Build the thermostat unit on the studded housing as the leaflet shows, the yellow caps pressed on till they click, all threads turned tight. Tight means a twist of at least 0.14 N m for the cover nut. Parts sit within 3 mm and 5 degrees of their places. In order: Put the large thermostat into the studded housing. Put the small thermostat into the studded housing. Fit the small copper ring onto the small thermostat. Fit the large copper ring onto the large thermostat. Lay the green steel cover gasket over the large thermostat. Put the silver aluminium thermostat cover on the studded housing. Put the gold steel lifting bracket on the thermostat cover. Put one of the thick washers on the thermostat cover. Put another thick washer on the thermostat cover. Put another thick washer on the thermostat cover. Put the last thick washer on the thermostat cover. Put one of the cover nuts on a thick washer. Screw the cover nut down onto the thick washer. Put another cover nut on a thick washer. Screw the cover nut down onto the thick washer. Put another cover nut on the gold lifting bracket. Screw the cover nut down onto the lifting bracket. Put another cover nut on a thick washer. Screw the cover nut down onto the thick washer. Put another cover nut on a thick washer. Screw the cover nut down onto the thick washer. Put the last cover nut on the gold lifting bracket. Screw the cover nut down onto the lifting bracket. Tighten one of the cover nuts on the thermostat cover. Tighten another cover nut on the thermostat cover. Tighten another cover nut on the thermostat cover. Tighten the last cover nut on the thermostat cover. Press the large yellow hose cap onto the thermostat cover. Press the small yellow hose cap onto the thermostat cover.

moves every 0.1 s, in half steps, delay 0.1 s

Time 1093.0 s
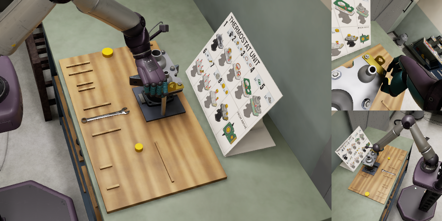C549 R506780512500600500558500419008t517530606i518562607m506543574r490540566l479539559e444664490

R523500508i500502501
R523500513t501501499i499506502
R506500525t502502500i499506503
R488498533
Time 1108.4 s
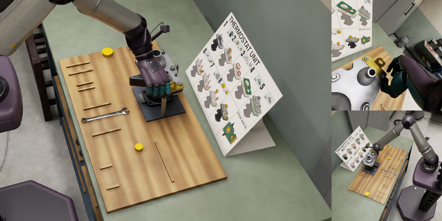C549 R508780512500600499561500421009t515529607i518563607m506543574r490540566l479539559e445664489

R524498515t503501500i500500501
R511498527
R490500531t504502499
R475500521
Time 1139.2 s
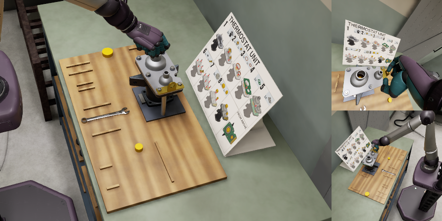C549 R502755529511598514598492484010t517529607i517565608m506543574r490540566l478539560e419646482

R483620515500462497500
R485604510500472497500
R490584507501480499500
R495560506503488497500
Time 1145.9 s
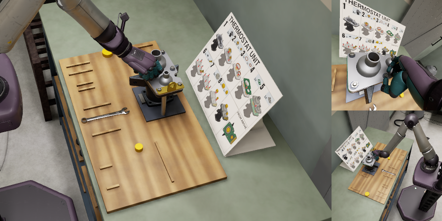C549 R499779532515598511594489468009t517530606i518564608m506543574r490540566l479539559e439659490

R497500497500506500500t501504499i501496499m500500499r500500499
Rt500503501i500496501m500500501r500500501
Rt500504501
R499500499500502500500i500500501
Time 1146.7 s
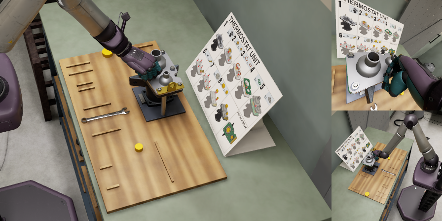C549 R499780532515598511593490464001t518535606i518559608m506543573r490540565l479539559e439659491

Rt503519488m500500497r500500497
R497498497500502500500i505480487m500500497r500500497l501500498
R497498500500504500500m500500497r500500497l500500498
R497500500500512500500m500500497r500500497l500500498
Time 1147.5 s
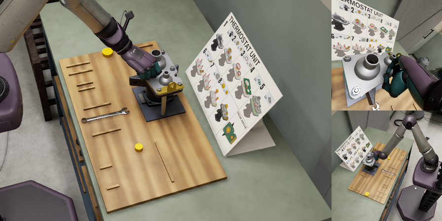C549 R499780532517598508586490450001t516535606i518559608m506543566r490540559l479540553e440661494

R496500499500534500500
R496500499500534500500m500501498r500501499l500501499
R494500497500534500500
R494500497500528500500
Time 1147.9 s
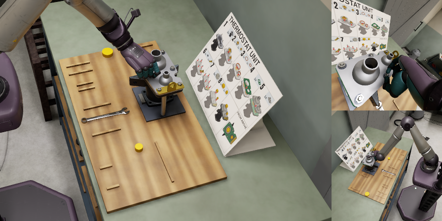C549 R499780532518598506577490437001t515535606i518559609m506544564r490541557l478541552e441662496

R494502497500522500500i505479485m500501499r500501499l500501499
R494502497500516500500
R494502497500514500500
R496502496500514500500t507519487r499501499
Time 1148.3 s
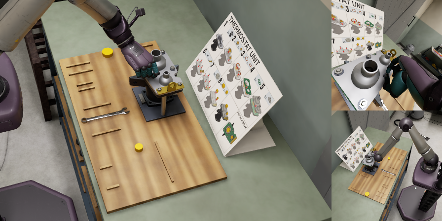C549 R499779532518598503569489428002t514535606i519559609m506545562r490542556l478542551e442664499

R496502496500514500500
hold
hold
hold
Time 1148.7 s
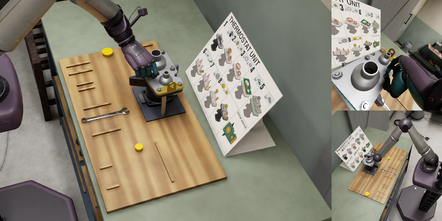C549 R500779532519598502565489425002t513535606i519559609m506545562r490542556l478542551e443665499

Rt509520488r500501500
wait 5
R499498499500500500500
hold
hold
hold
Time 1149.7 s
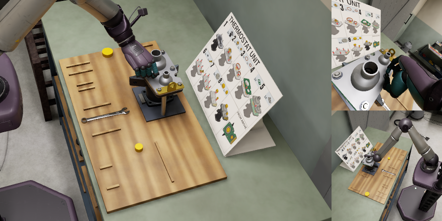C549 R500779532519598502565490425002t514535606i519559609m506545562r490543556l478542551e443665499

R499498499500500500500t510520487
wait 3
R497500497t506515492i503485490
R496500496500500500500t502505498i501495498
R494500495500496500500t499499500i500501500
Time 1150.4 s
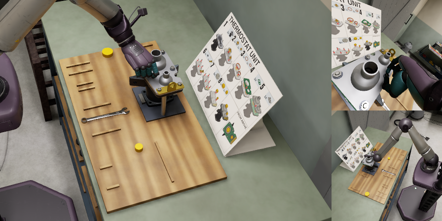C549 R500779532518598503566490425003t516534606i518559609m506545562r490543556l478542551e443665499

R494498495500492500500t499496501i500503500
R496498496500484500500t499494501i499505499
R497498497501476499500t500496500i500504500
R498498496500480500500i500504500m500500501r500499501l500500501
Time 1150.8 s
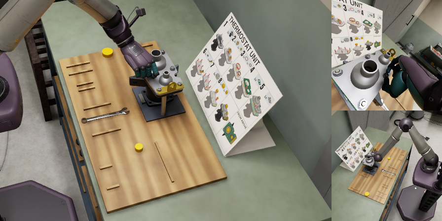C549 R499779532518598503570490429009t515530607i518563609m506545562r490543556l478542551e442663498

Rt501500500i500501500m500499505r500498503l500498504
R499500499t502500500m500498507r500497505l500499503
Rm500498508r500499506l500499504
Ri500499499m500500506r500499504
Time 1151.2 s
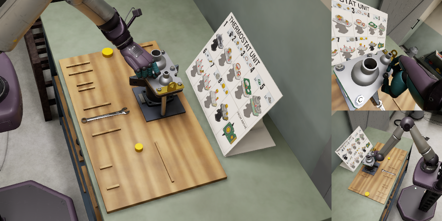C549 R499779532518598505575490435010t516530607i518565609m506544567r490541559l478540554e441663497

Rm500500505l501498504
R492490512t500499500i499501499r500500502
R480478539501504501500m500500502r500500502l501499503
R472472564500516506500i500501500r500500502
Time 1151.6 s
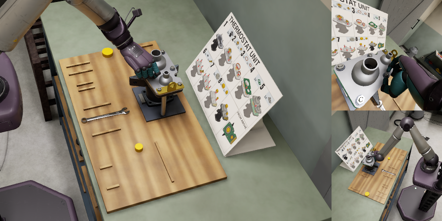C549 R499779533518598505575490435010t517529606i518565608m506543574r490540564l478539558e441662498

R470478576499534516500r500500502
R470490576498550523500
R471498572498556528500
R473508560499548524500
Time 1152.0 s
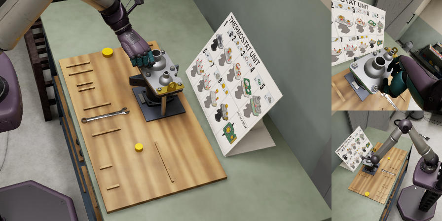C549 R494776545510599502561495421011t517529606i518565608m506543574r490540566l479539559e444668506

R480518539501532517500
R488522519502518510500
R496516504
hold
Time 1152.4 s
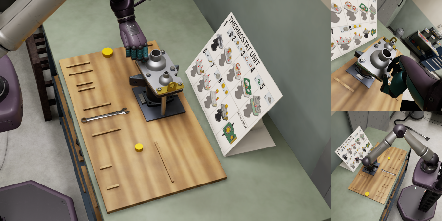C549 R490779552501600501546500411011t517529606i518565608m506543574r490540566l479539559e447674510

hold
hold
R499500499500500500500t500502500
R497502497497502500500t500504498i500496498m500500499r500500499
R497502497497504500500t500502500i500497500m500501500r500500501
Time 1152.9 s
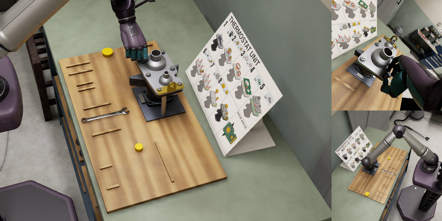C549 R490780552500600500545500411009t517530606i518565607m506543574r490540566l479539559e447674511

Rt501504498i501495498m500500499r500500499l500500499
R500500497t500502501i500497501m500500501r500500501l500500501
R500500497500502500500t500502501i500496501
Rt500502501i500497501l500500501
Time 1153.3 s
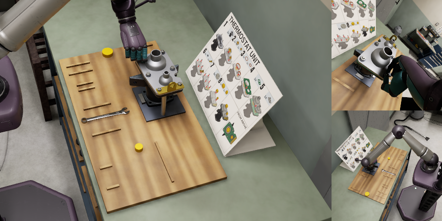C549 R490780552500600499544499410004t518533606i518561607m506543574r490540566l478539559e448675511

Rt500503500i501495500
R497498497501502499500t501502498i501496498r500500499l501500499
Rt501510494i502489493m500500497r500500497l501500498
R497500497501502501500t502517489i503483488l501500497
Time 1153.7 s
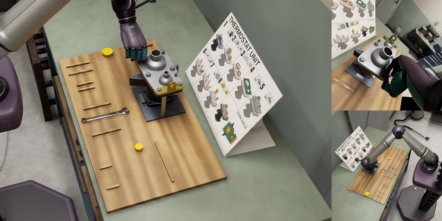C549 R490780552500600500543499410002t518534606i519559608m506543574r490540566l479539560e448675511

R499498499501502501500t502519489i504481487m500500497r500500497
Rt502520488i504480486m500500497r500500497l501500497
R499498499500504500500m500500497r500500497
R499500499500514500500m500500497r500500497l501501498
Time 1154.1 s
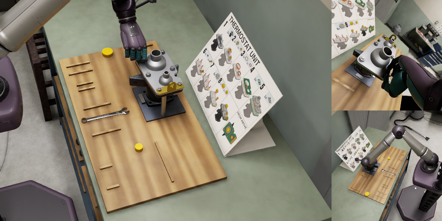C549 R490780552500600500542500409001t518535606i519559608m506543570r490540562l479539556e448675511

R499500499500526500500m500500497r500500497l500500498
R499500499500534500500
R499500499500538500500m500500497r500501497l500500498
R499500499500540500500
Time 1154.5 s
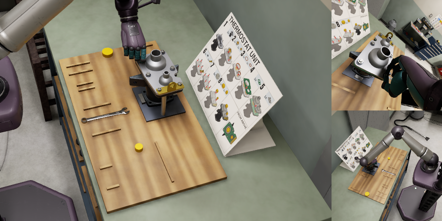C549 R490780552500600500526500403001t518535606i519559608m506543566r490540559l479539553e449677513

R499500499500540500500m500500497l500501498
R499500499500540500500
R499500499500538500500m500501498r500501499l500501499
R499500499500538500500
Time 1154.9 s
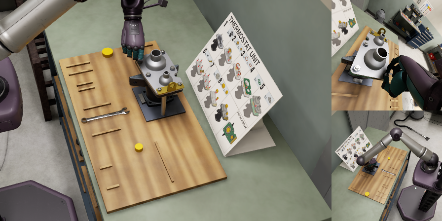C549 R490780552500600500506500400001t518535606i519559608m506543564r490541557l479540552e450680514

R499500499500538500500
R499500499500540500500m500501500r499501499l500501499
R500500497500540500500
R500500497501540499500
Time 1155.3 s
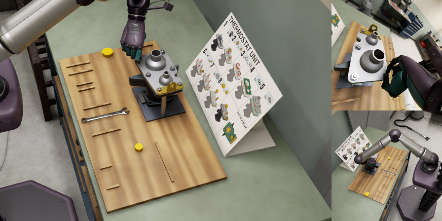C549 R490780552500600500484500401002t518535606i519559608m506545563r490542556l478541551e452684515

R500500497501538499500
R500500497500538500500
R500500497500538500500
R500500497500540500500
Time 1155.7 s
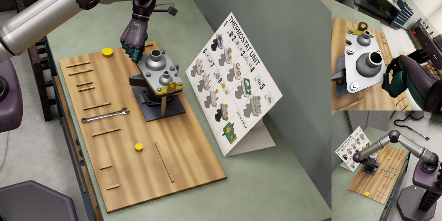C549 R490780552500600499460500408002t518535606i519559608m506545563r490542556l478542551e454688515

R500500497500540500500
R500500497501540501500
R500500497501540501500
R500500497501538499500
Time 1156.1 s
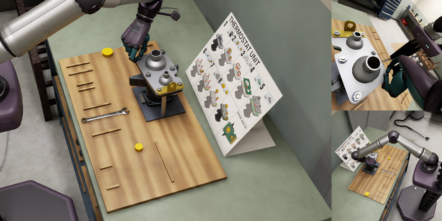C549 R490780553500600500440500420002t518535606i519559608m506545563r490542556l478542551e456690514

R500500497501536499500
R500500497500526500500
hold
R500500497500506500500
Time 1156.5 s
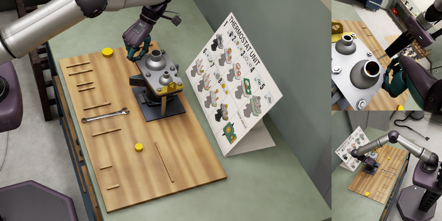C549 R490780553500600500428500431002t518535606i519559608m506545563r490542556l478542551e457691513

hold
hold
hold
R500498497500496500500t501510495i501488494
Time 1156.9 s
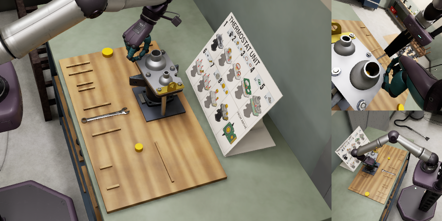C549 R490780553500600500427500432002t518535606i519559608m506545563r490542556l478542551e457692513

R498498496500494500500t500499500i500499500
R498498496500492500500t500498500i500502500
R497498497501490499500t500496500i500504500
R499496499501482499500t500495501i500505500
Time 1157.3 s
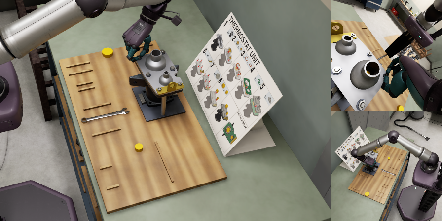C549 R490780552500600500430500429005t517533606i518560608m506545563r490542556l478542551e457691513

R499496499500470500500t500497500
R498496496500450500500m500499504r500500503l500499503
R498498496500430500500m500500506r500499504e481474515
R497498497500416500500i499500499m500500506r500498507l501498506
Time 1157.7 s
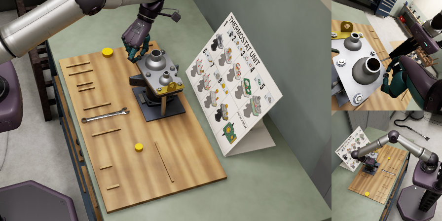C549 R490780552500600500449500414009t517530606i518564609m506544566r490542558l478541553e455689514

R497498497500410500500m500500506l501499503
R498498496500410500500m500499505r500500504
R498498496500410500500m500500502r500500502l500500502
R498498496500410500500m500500502r500500502
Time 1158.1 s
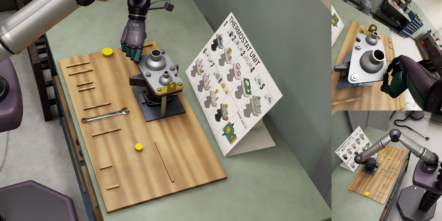C549 R490780552500600500492500400009t517530606i518564608m506544572r490541563l478540556e452684515

R497498497500414500500r500500502
R497498497500438500500l500500502
Rm500500501r500500501
R500498497l501500501
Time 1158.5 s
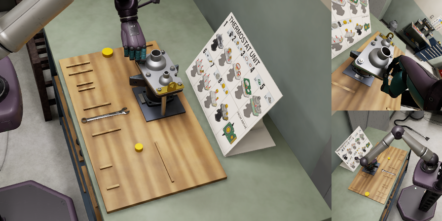C549 R490780552499600500537500407009t517530606i518564608m506544574r490541566l478539559e449676511

hold
hold
hold
R498500496500504497500
R498500496500510497500
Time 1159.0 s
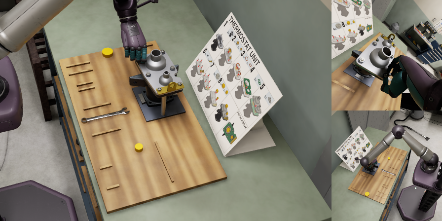C549 R490780552500600500537500407009t517530606i518564608m506544574r490540566l479539559e449676511

Rt500503499i500497499r500500499
R500500497500508500500t500501500i500499500r501500500
Rt500503499i500497499m500500499r500500499
Rt500503501i500496501m500500501r500500501
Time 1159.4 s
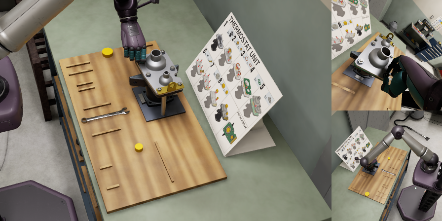C549 R490780552501600500533500406007t517532606i518562607m506544574r490540566l479539559e449677512

R497498497500502500500
Rt500503501i500496501m500500501
R497498497501502499500t500498500i501495500
R500500497t500503498i501495497m500500499r500500499
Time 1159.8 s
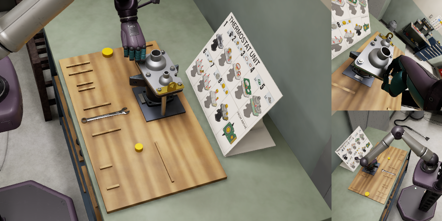C549 R490780552501600500532500405003t518534607i518559609m507544574r490540566l479539559e449677512

R500500497500502500500t501511493i502488492m500500497r500500497l500500498
R499500499500502500500t503519488i504483487
Rt503520488i504482487m500500497r500500497l501500497
R499498499500502500500t503521487i505480486m500500497r500500497
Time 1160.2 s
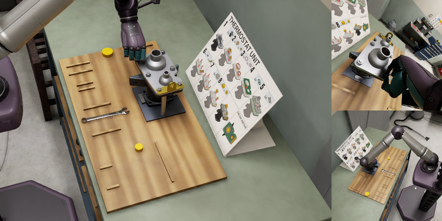C549 R490780552501600500531500405002t517534606i518558608m507544572r490540564l479539557e449677512

Rm500500497r500500497l501501498
R500500497500504500500m500500497r500500497l500500498
R499500499500514500500m500500497r500500497l500500498
R499500499500526500500
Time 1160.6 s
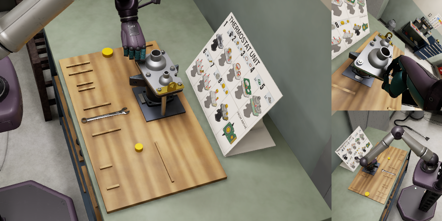C549 R490780552501600500528500404002t517534606i518558608m507544568r490540560l479540554e449677512

R499500499501534501500m500500497r500501497l500501498
R499500499501538501500
R499500499501540499500m500500497l500501498
R499500499501540499500
